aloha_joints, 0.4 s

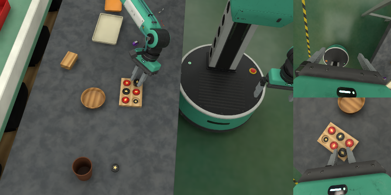R joints 59 87 -65 123 59 -80 80, 494 -514 36, 35 -30 -89, -65 -76 -1, 29. L joints 90 7 -64 79 84 -115 71, 602 -33 213, 0 0 -100, 0 -100 0, 110. Torso joints 518. Camera 1225 -471 1129, -51 0 -86, -10 99 7
[1.569, 0.116, -1.117, 1.373, 1.472, -2.015, 1.235, 1.00, 1.038, 1.527, -1.129, 2.152, 1.028, -1.398, 1.390, 0.26, 0.518]

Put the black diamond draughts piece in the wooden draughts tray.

[1.569, 0.116, -1.117, 1.373, 1.472, -2.015, 1.235, 1.00, 1.025, 1.524, -1.137, 2.149, 1.013, -1.383, 1.398, 0.19, 0.518]
